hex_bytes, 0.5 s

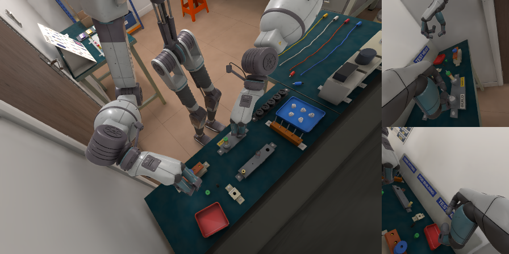R -135 505 110, 30 92 -27, 86 -38 -34, 14, tips 24 34 133, 26 82 135, 8 54 93. L 47 607 336, -3 99 -10, 41 10 91, 0, tips 24 -46 133, 27 -69 135, 9 -54 84. Camera 1470, -21 83 51, 97 24 0

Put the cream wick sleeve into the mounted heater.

800800800800800800E0A800800800800800800800800800800800800800800800E8D7FC87B8007F278A7FF80080386B
